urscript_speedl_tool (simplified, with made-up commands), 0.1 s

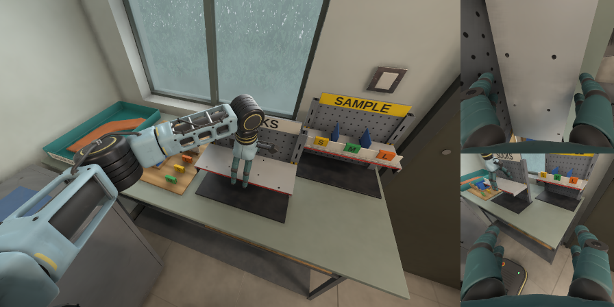R 419 345 -30, -24 47 85, 97 5 25, 112, tips 19 -66 131, 19 66 131, -19 66 131, -19 -66 131. L 51 456 422, 6 98 16, -35 18 -92, 112, tips 19 71 129, 19 -73 127, -19 -73 126, -19 71 128. Base. Head 11 44. Camera 613, 0 69 72, 100 0 0

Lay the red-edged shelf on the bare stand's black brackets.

right: speedl(in_tool([0.000, 0.000, 0.000, 0.00, 0.00, 0.00]), a=5)
right: rq_move(0)
right: set_thumb([0.000, 0.000, 0.000])
right: set_index([0.000, 0.000, 0.000])
right: set_middle([0.000, 0.000, 0.000])
right: set_ring([0.000, 0.000, 0.000])
left: speedl(in_tool([0.003, 0.002, -0.045, 0.60, 0.06, -0.02]), a=5)
left: rq_move(0)
left: set_thumb([0.000, 0.000, 0.000])
left: set_index([0.000, 0.000, 0.000])
left: set_middle([0.000, -0.010, -0.006])
left: set_ring([0.000, 0.000, 0.000])
set_base([0.000, 0.000, 0.00])
set_head([0.00, 0.00])
